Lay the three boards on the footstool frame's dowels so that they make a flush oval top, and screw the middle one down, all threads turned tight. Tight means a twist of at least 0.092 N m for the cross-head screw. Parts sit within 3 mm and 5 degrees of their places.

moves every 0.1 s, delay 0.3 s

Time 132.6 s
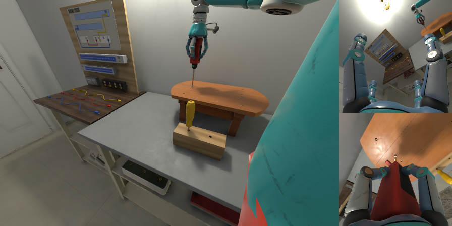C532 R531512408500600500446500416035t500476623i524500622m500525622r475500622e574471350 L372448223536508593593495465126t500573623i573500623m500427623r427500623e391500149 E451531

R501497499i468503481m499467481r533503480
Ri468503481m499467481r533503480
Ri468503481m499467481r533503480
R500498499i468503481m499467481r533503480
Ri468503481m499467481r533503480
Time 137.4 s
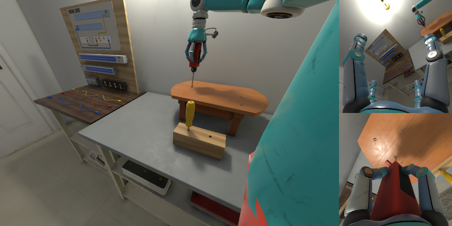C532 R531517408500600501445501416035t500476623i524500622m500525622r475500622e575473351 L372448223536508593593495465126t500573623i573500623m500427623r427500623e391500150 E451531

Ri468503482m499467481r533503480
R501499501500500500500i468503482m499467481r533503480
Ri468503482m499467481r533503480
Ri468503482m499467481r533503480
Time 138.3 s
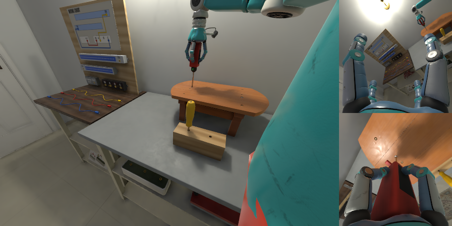C532 R531516408500600501448501415035t500476623i524500622m500525622r475500622e575472350 L372448223536508593593495465126t500573623i573500623m500427623r427500623e391500149 E451531

R500498500500498501500i468503482m499467481r533503480
R500495500500499501500i468503482m499467481r533503480
R501485499i468503481m499467480r533503479
R501469497i468503481m499467480r533503479
R501458485i468503481m499467480r533503480
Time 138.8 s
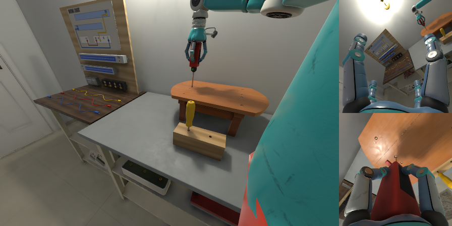C532 R531516408500600501451500413035t500476623i524500622m500525622r475500622e574472350 L372448223536508593593495465126t500573623i573500623m500427623r427500623e391500149 E451531

R501456470i468503481m499467480r533503480
R503462458500499500500i468503481m499467480r533503480
R504473448i468503481m499467480r533503480
R503487442499499499500i468503481m499467480r533503480
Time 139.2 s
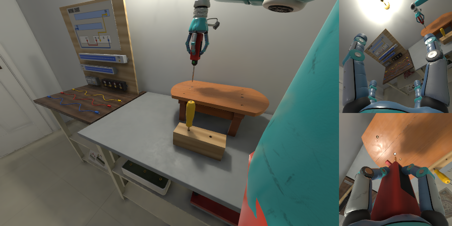C532 R531504404499600501451500413035t500476623i524500622m500525622r475500622e578466349 L372448223536508593593495465126t500573623i573500623m500427623r427500623e391500149 E451531

R503500439i468503481m499467480r533503480
R503513442499499500500i468503481m499467480r533503480
R503522443i468503481m499466480r533503480
R502528447499499500500i468503481m499466480r533503480
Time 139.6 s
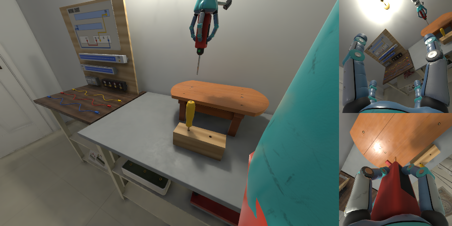C532 R532495381500600501452501412035t500476623i524500622m500525622r475500622e593456340 L372448223536508593593495465126t500573623i573500623m500427623r427500623e391500149 E451531

R502533449i468503481m499466480r533503480
R502537452i468504481m499466480r533503480
R503538455499499501500i468504481m499466480r533503480
R503535459i468504481m499466480r533503480
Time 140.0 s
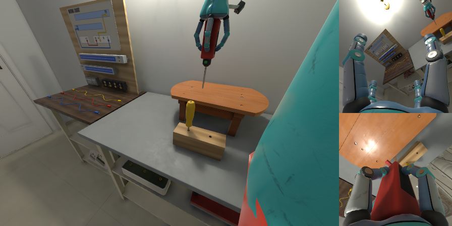C532 R533506358500600501453501412035t500476623i524500622m500525622r475500622e600443330 L372448223536508593593495465126t500573623i573500623m500427623r427500623e391500149 E451531

R502532464499499500500i468504481m499466480r533503480
R501526472i468504481m499466480r533503480
R500518480i468504481m499466480r533503480
R501513485i468504481m499466480r533503480
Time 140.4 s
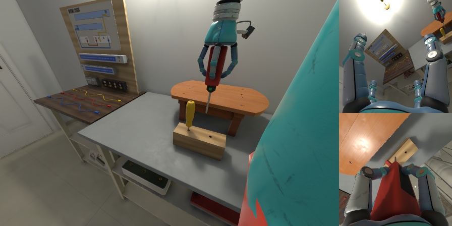C532 R534521341500600501454500411035t500476623i524500622m500525622r475500622e600441329 L372448223536508593593495465126t500573623i573500623m500427623r427500623e391500149 E451531

R501507491i468504481m499466480r533503480
Ri468504481m499466480r533503480
Ri468504481m499466480r533503480
Ri468504481m499466480r533503480
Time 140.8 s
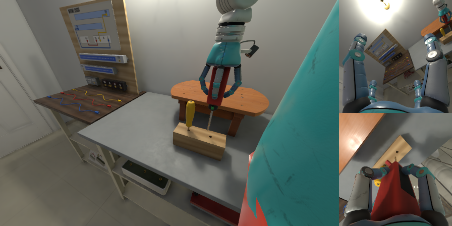C532 R534532330500600500455500411035t500476623i524500622m500525622r475500622e600448333 L372448223536508593593495465126t500573623i573500623m500427623r427500623e391500149 E451531

Ri468504481m499466480r533503480
R502498499i468504481m499466480r533503480
R504500500i468504481m499466480r533504480
R505501500i468504481m499466480r533504480e498492497
R504501500i468504481m499466480r533504480e498492497
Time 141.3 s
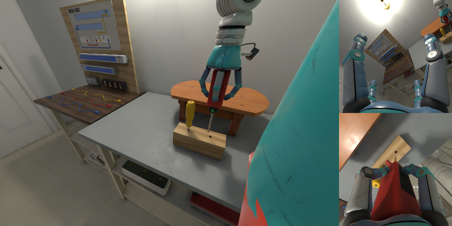C532 R534532330500600500455500411035t500476623i524500622m500525622r475500622e600447333 L372448223536508593593495465126t500573623i573500623m500427623r427500623e391500149 E451531

R504501500i468504481m499466480r533504480
R503501501i468504481m499466480r533504480
R503502500i468504481m499466480r533504480
R503502500i468504481m499466480r533504480
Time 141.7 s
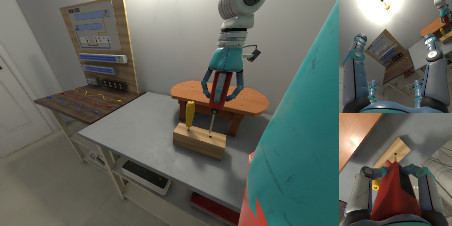C532 R536534331500600500455500411035t500476623i524500622m500525622r475500622e599445331 L372448223536508593593495465126t500573623i573500623m500427623r427500623e391500149 E451531

R502502500i468504481m499466480r533504480
R502502500i468504481m499466480r533504480
R501503499i468504481m499466480r533504480
R501503499i468504481m499466480r533504480
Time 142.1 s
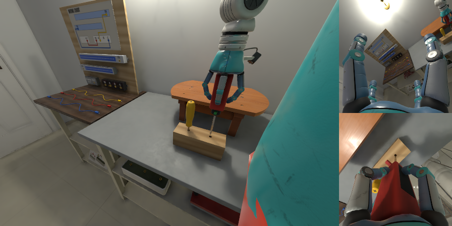C532 R537535331500600500455500411035t500476623i524500622m500525622r475500622e599445331 L372448223536508593593495465126t500573623i573500623m500427623r427500623e391500149 E451531

R501502500i468504481m499466480r533504480
R500502500i468504481m499466480r533504480
R500503499i468504481m499466480r533504480
R500503499i468504481m499466480r533504480
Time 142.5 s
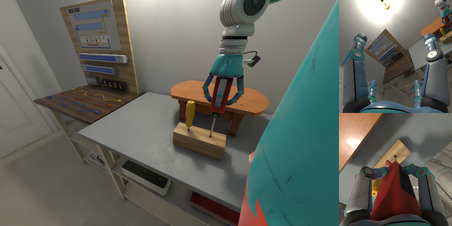C532 R537537331500600500455500411035t500476623i524500622m500525622r475500622e599447332 L372448223536508593593495465126t500573623i573500623m500427623r427500623e391500149 E451531

R500501499i468504481m499466480r533504480
Ri468504481m499466480r533504480
Ri468504481m499466480r533504480
Ri468504481m499466480r533504480
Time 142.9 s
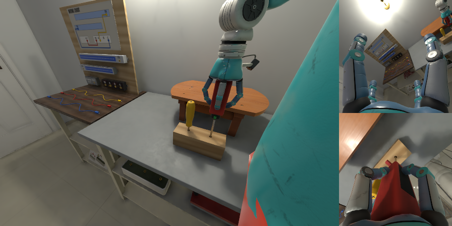C532 R537539331500600500455500411035t500476623i524500622m500525622r475500622e600450333 L372448223536508593593495465126t500573623i573500623m500427623r427500623e391500149 E451531

R501499500i468504481m499466480r533504480
R501504500t500522488i468504481m499466480r533504480
R500511500i468504481m499466480r533504480
R500516500i468504481m499466480r533504480
R501517500i468504481m499466480r533504480
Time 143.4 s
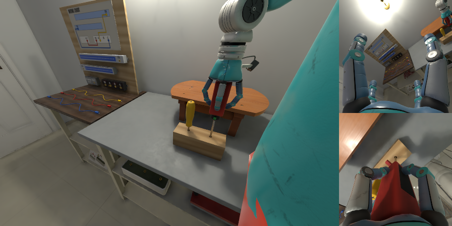C532 R537541331500600500455500411035t500476623i524500622m500525622r475500622e600451334 L372448223536508593593495465126t500573623i573500623m500427623r427500623e391500149 E451531

R501516499i468504481m499466480r533504480
R500514499i468504481m499466480r533504480
R500510500i468504481m499466480r533504480
R500507500i468504481m499466480r533504480
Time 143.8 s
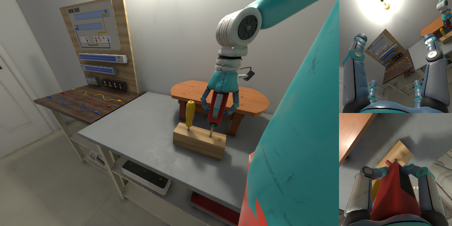C532 R537549331500600500455500411035t500476623i524500622m500525622r475500622e601461336 L372448223536508593593495465126t500573623i573500623m500427623r427500623e391500149 E451531

R500504500i468504481m499466480r533504480
Ri468504481m499466480r533504480
Ri468504481m499466480r533504480
Ri468504481m499466480r533504480
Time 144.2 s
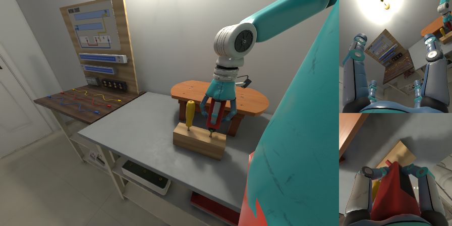C532 R537553331500600500455500411035t500476623i524500622m500525622r475500622e601466337 L372448223536508593593495465126t500573623i573500623m500427623r427500623e391500149 E451531

Rt500518491i474502486m499472485r528502485
Rt500507497i489501496m500488496r511501496
Rt500499500i501500500m500501500r499500500
Rt500498500i502500500m500502500r498500500
Rt500497500i503500500m500503500r497500500
Rt500497500i503500500m500503500r497500500
R501499499t500489500i511500500m500511500r489500500
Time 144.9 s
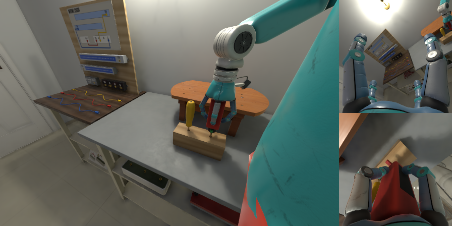C532 R537553331500600500455500411040t500474623i527500623m500527623r473500623e601466337 L372448223536508593593495465126t500573623i573500623m500427623r427500623e391500149 E451531

Rt500489500m500510500
hold
hold
Ri502500500
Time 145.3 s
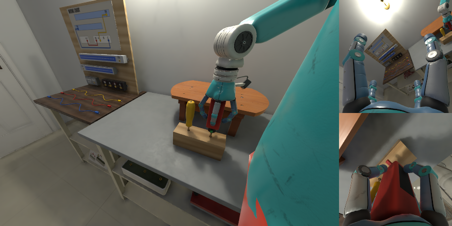C532 R537553331500600500455500411056t500465623i534500623m500535623r466500623e601466337 L372448223536508593593495465126t500573623i573500623m500427623r427500623e391500149 E451531

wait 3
R500497500
R500486500
R500474500
R501462499
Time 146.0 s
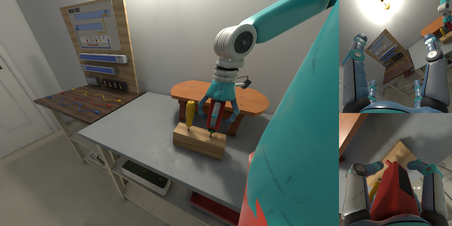C532 R537553331500600500455500411064t500462623i538500623m500539623r462500623e601466337 L372448223536508593593495465126t500573623i573500623m500427623r427500623e391500149 E451531

R500455499
R500460500
R500470500
R501476500e491466484
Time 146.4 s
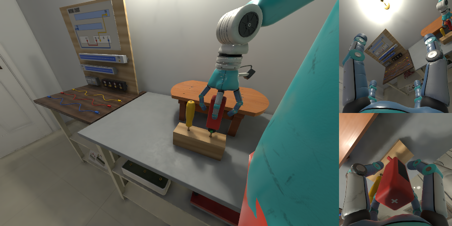C532 R537540331500600500455500411064t500462623i538500623m500539623r462500623e599447332 L372448223536508593593495465126t500573623i573500623m500427623r427500623e391500149 E451531

R501478500e490467483
R500479499e493473483
R500478500
R501485500
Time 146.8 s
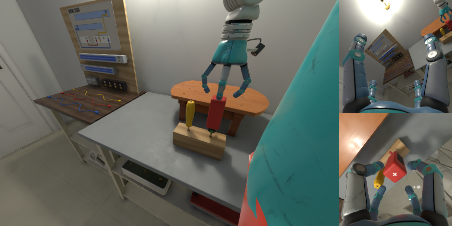C532 R537528331500600500455500411064t500462623i538500623m500539623r462500623e596431325 L372448223536508593593495465126t500573623i573500623m500427623r427500623e391500149 E451531

hold
hold
hold
hold
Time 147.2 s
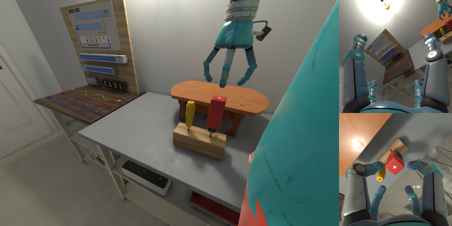C532 R537520331500600500455500411064t500462623i538500623m500539623r462500623e595425320 L372448223536508593593495465126t500573623i573500623m500427623r427500623e391500149 E451531

hold
hold
hold
hold
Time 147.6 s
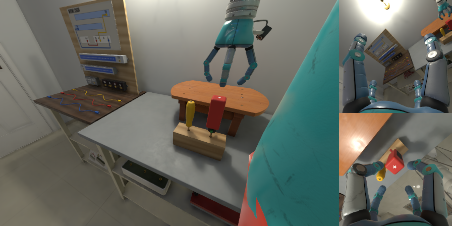C532 R537521331500600500455500411064t500462623i538500623m500539623r462500623e596425320 L372448223536508593593495465126t500573623i573500623m500427623r427500623e391500149 E451531

hold
hold
hold
hold
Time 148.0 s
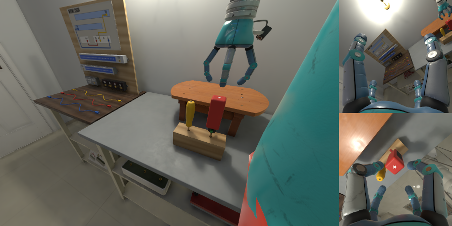C532 R537521331500600500455500411064t500462623i538500623m500539623r462500623e595426320 L372448223536508593593495465126t500573623i573500623m500427623r427500623e391500149 E451531

done
